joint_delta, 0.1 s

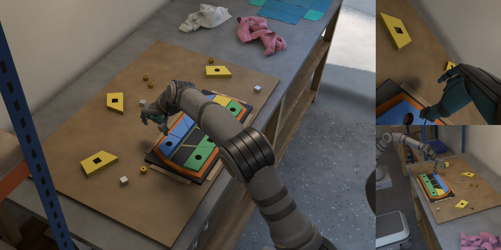R joints 8 37 -28 77 39 36 -47, 584 -247 929, -2 -14 -99, 99 -12 -1, 42, tips 13 2 105, 12 76 105, 5 37 62. Torso joints 481. Base. Camera 68 501 1798, 35 -64 -69, -87 -49 1

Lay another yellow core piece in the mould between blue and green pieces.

R415534459461466506654499i500500500m500500500 B500500500
